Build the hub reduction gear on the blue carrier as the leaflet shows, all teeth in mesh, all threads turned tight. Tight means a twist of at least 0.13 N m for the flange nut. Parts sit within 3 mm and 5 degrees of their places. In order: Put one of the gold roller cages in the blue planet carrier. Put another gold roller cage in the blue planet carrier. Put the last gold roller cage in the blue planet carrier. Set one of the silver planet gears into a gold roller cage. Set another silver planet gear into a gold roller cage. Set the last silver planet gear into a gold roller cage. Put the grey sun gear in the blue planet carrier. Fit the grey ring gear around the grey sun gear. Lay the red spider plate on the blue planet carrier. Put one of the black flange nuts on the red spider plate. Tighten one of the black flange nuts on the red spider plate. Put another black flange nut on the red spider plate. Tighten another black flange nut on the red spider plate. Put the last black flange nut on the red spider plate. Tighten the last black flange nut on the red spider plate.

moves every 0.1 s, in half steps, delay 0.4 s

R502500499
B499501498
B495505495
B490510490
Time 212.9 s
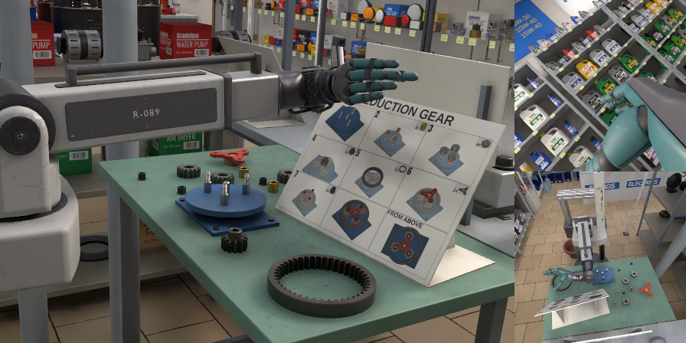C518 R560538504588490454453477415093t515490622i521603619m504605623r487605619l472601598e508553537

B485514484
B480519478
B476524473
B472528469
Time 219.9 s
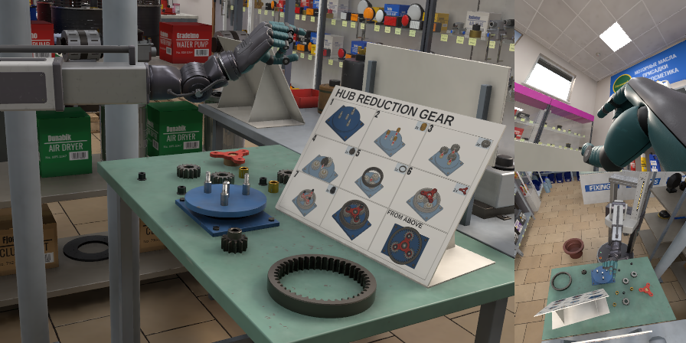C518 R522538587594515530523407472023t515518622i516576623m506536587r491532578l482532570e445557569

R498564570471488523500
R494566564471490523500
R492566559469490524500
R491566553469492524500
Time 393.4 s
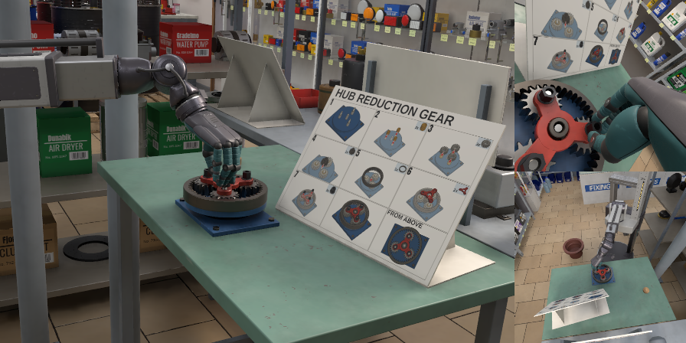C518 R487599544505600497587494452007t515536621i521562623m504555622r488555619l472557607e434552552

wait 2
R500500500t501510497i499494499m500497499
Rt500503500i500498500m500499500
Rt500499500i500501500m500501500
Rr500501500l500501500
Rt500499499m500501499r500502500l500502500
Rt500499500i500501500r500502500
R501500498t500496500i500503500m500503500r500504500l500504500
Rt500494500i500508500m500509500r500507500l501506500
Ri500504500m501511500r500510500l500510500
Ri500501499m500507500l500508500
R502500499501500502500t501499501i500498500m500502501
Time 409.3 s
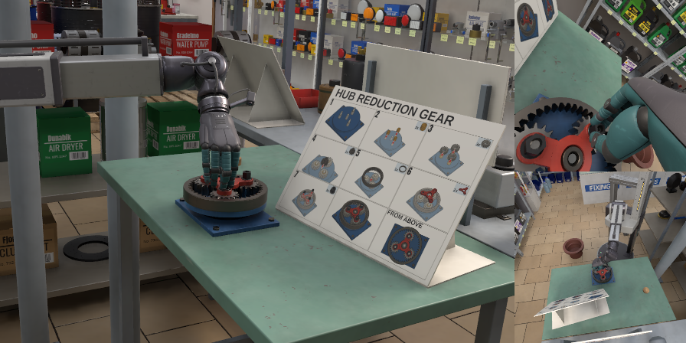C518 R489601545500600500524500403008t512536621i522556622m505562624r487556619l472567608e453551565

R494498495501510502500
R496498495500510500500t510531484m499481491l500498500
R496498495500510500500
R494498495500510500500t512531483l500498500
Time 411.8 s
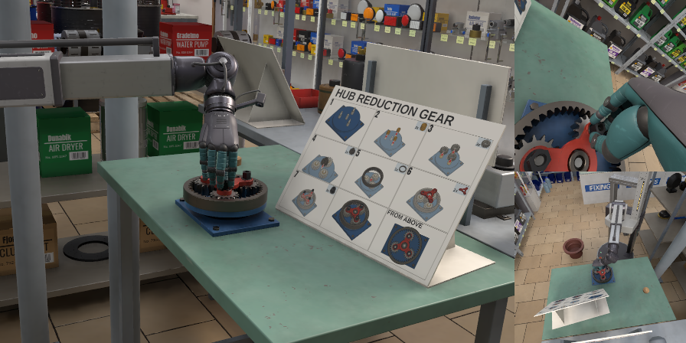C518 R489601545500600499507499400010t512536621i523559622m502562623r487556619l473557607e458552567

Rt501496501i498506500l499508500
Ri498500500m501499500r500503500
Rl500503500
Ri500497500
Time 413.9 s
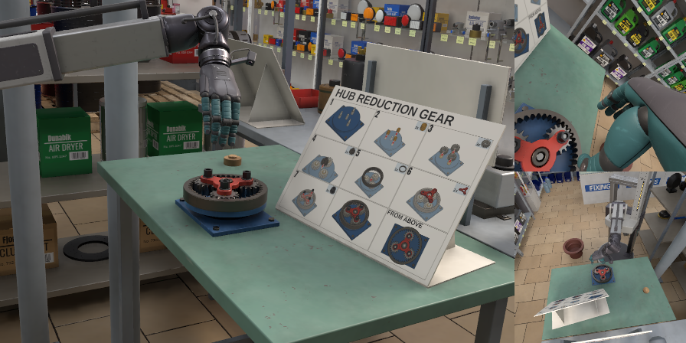C518 R485576545491599493533496406069t515505622i521590623m504589623r487590620l472591604e453531568

R431500514494470514500
R433500513495472512500
R441502511497476509500
R451502510498482509500
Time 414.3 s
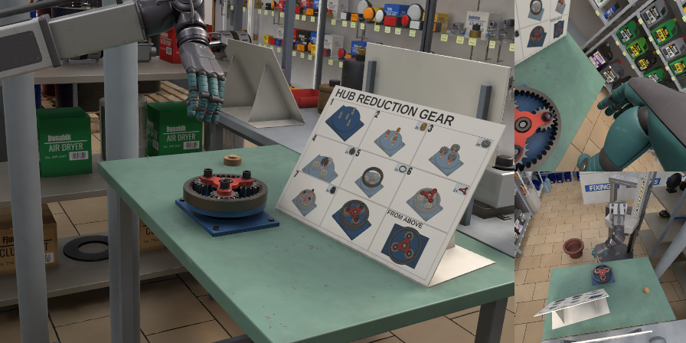C518 R474568548484597484556496417069t515505622i521590623m504589623r487591620l472591604e439525570

R464500506498488507500
R478500502499492504500
hold
hold
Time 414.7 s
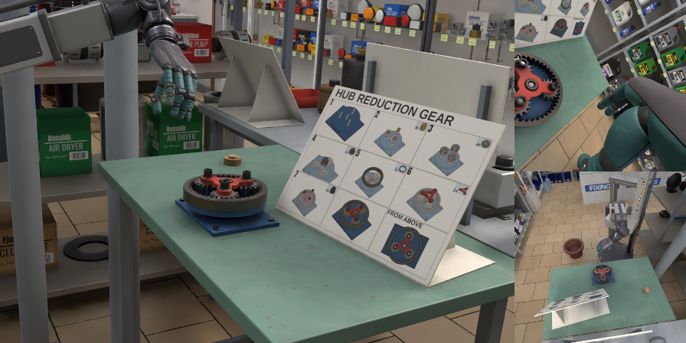C518 R459568551480595476573498432069t515505622i521590623m504589623r487591620l472591604e423526571

hold
R501498498t500502500i500495500m500496500r500497500l500497501
R501492498t500506500i500491500m500493500r500494500l500494502
R501482498t500509500i500489500m500490500r500490500l500491503
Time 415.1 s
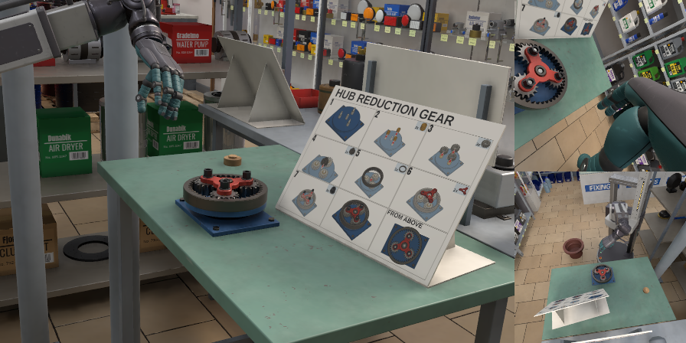C518 R453568552479594474578500437069t515505622i521590623m504589623r487591620l472591604e417526572

R501472498t500510500i500489500m500489500r500489500l500491502
R509458495t500508500i500489500m500489500r500489500l500490502
R522450491502498499500t500506500i500489500m500489500r500489500l500490501
R552462485507496496500t500506500i500496500m500495500r500494500l501491501
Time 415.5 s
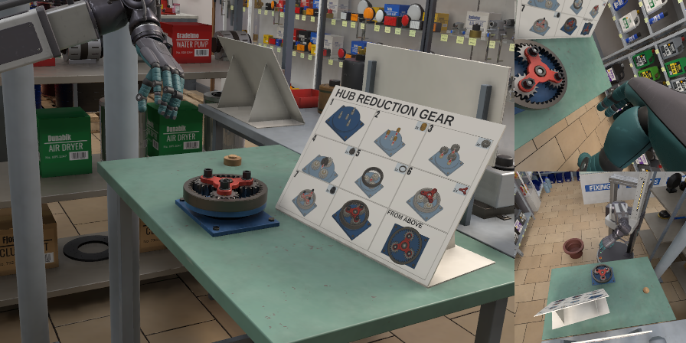C518 R453567552479594474577500437063t515507622i521585623m504586623r487588620l472588605e417526572

R581480476510494493500t500506500i500496500m500495500r500494500
R594492472512492490500t500507500l500497500
R594502472512492490500t500499500i499500500m500499500
R582528476514492490500t501508498i500494499m500496499
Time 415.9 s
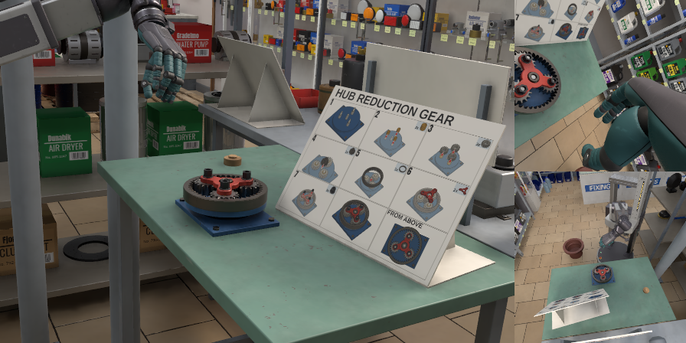C518 R455559552479594474578500437038t515518622i521571623m504572623r487574620l472575607e419518571

R569554480514492490500t500501500i500499500m500499500
R549578483513492488500t500504500
R531592487515492487500t500508499i500497500m501498500
R516596491514492490500t500500501i500501500m500501500
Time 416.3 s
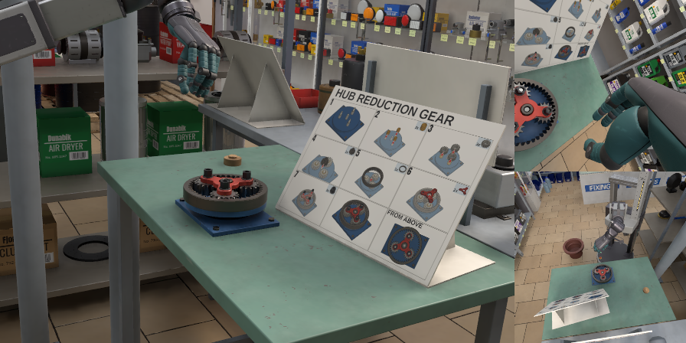C518 R474556547485597482581501441028t515524622i521567623m504568623r487568620l472569608e434514564

R510594493512494490500t500499501i500502500m500501500
R505586496510494491500
R501578498508496493500
R499564496505498496500
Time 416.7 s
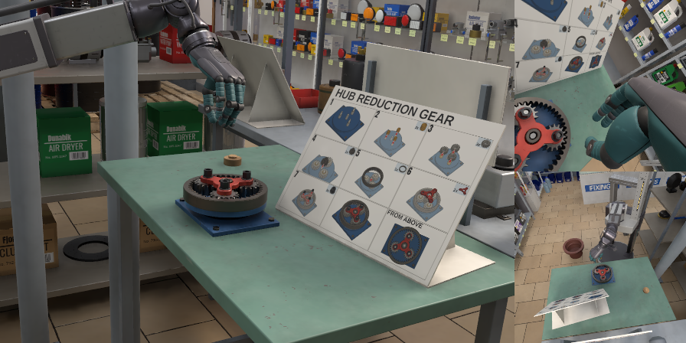C518 R486572545493599492584501446022t515529621i521565623m504566623r487568620l472569608e440527556

R499552496503498497500
R499540498
R499528498
R502514499
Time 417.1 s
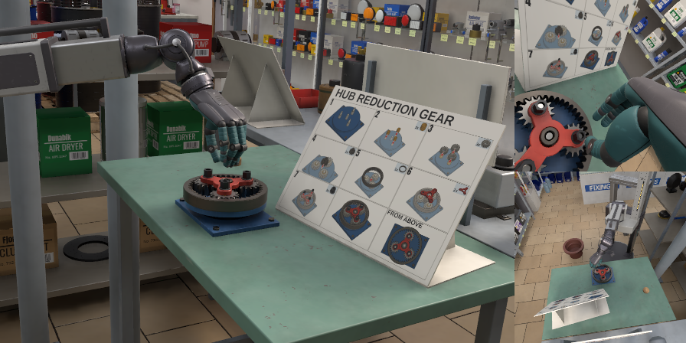C518 R488591544499600499587500450024t515528622i521567623m504567623r487568620l472569608e437543552

hold
hold
hold
R499500498500494500500t500504500i500498500m500497500r500496500l500496500
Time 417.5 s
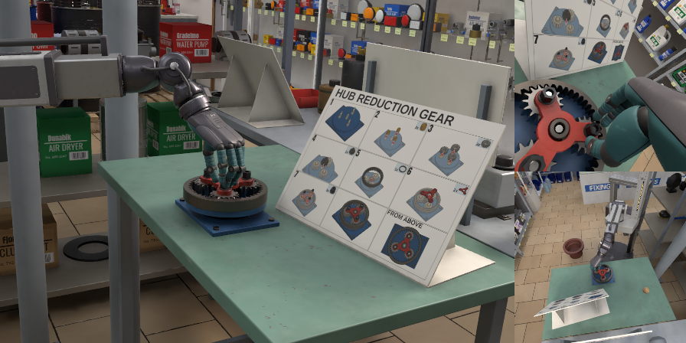C518 R487600544500600500587500451024t515528622i521567623m504567623r487568620l472569608e436551551

R501500498500488500500t500506500i500496500m500495500r500494500l500494500
R501500498500490500500r500494500l500494500
Rt500505500i500496500m500495500r500494500l500495500
R499502498t500500499i500496499m500495500r500494500l500496500
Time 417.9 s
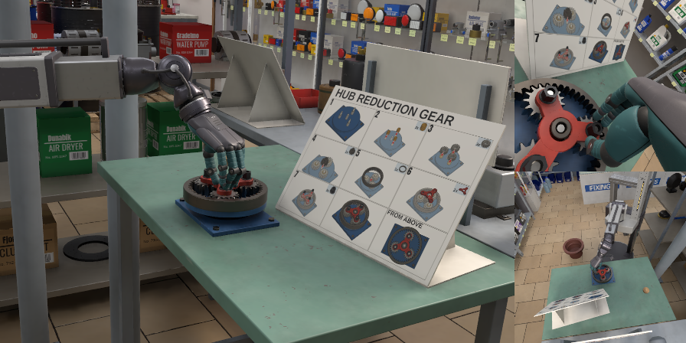C518 R488601544500600500587500451024t515528622i521567623m504567623r487568620l472569608e437551551

R501502498500502500500i500496499m500495500r500494500l500496500
Rt500499500i500501500m500495500r500494500l500496500
Ri500503500m500497500r500494500l500496500
Rt501513496i500496499m500498499r500501500l501499500
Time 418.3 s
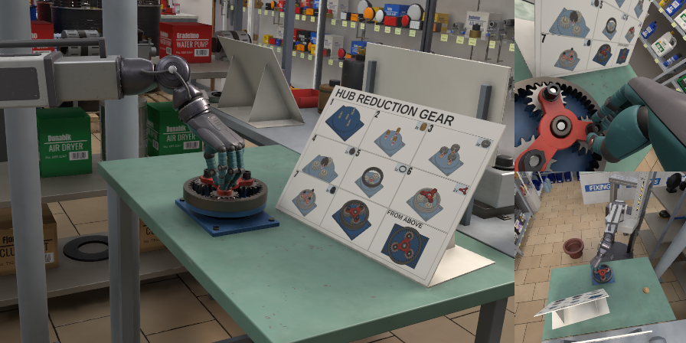C518 R488601544501600500590500456013t515533622i521563623m504561623r487560620l472562608e436551550

Rt503523490i499489497m501495496
Rt502515494i499493498m501496497
Rt502517493i499492498m501494497
R502498499500502500500t503521491i500489497m500493497
